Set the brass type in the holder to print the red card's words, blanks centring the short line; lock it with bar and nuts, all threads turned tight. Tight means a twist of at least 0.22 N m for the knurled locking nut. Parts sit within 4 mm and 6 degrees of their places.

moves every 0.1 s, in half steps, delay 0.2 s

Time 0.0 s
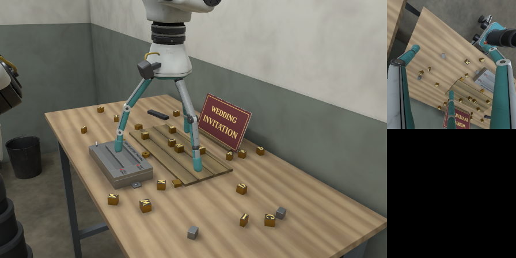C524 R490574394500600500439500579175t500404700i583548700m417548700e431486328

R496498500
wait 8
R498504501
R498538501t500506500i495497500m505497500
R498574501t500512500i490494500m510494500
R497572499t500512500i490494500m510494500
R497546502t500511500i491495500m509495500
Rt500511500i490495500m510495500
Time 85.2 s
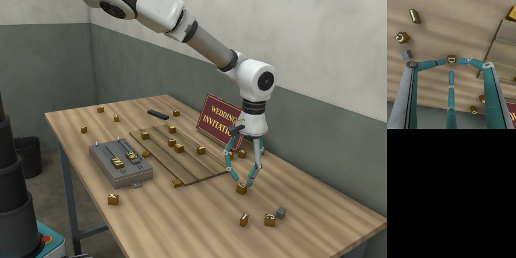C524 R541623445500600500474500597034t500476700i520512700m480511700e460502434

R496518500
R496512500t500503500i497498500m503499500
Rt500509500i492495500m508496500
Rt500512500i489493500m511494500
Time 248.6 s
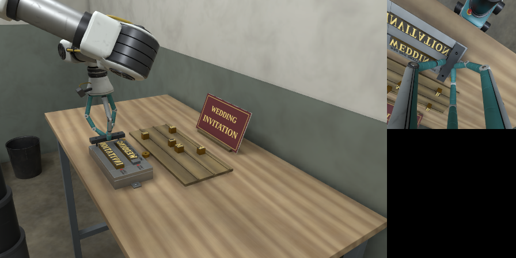C524 R430617498507600496447507585018t500478700i506510696m494510697e467532421

hold
R498494501
R498492501
hold
R497492499
Ri494487496m505485496
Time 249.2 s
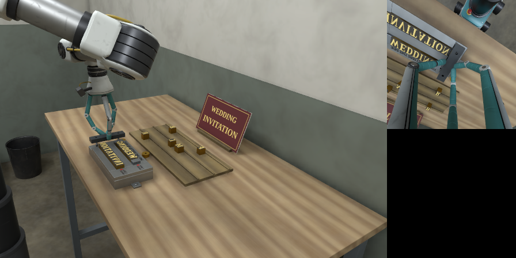C524 R430617498507600496447507585018t500478700i506510696m494510697e467532421

hold
hold
R497500502501500497500
R495502503502500496500
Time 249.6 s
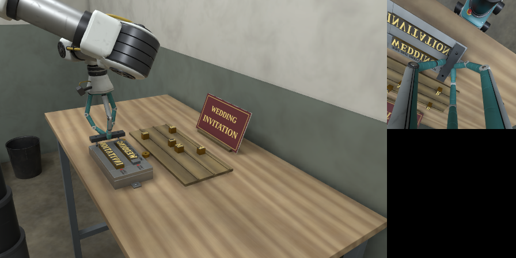C524 R430616498507600496447507585018t500477700i506510697m494510697e467532420

hold
hold
hold
hold
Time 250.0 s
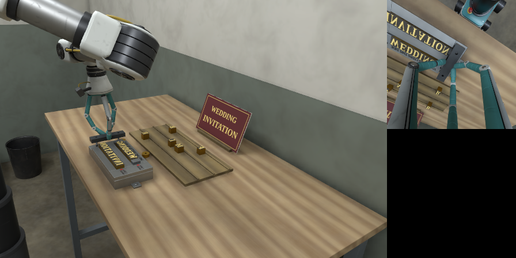C524 R430617498508600497447507585018t500477700i506510696m494510697e467532421

Ri492490496m509489495
R498498501502498499500
hold
hold
hold
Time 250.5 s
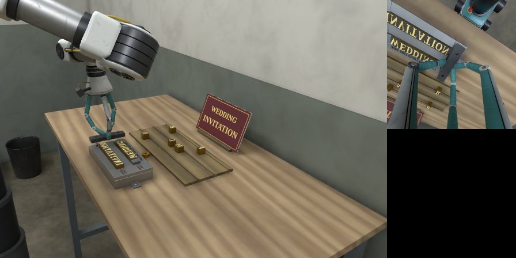C524 R430617498508600498447507585018t500478700i506510696m494510697e467532421

R497496499
R499496498
hold
hold
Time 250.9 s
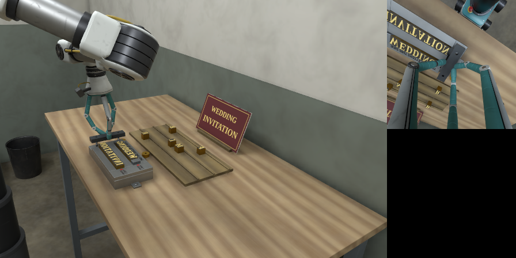C524 R430617498509600498447506584018t500478700i506510696m494511697e467532420

hold
hold
R496500500
R496502500
R496506500
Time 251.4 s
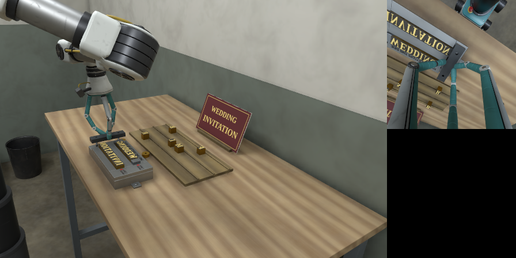C524 R431617498509600498447506584018t500478700i506510696m494511697e467532420

R497510499
R497496499
hold
hold
